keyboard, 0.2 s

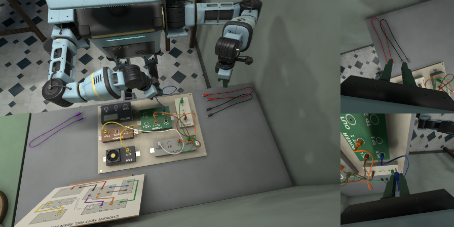R -47 762 450, 46 87 19, -37 -1 93, 11. L 265 716 478, 25 96 -8, -35 1 -94, 25. Base. Camera 932, 0 91 40, 100 0 0

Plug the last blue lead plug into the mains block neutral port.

R> d19 s1 i1 e1 l2 x11
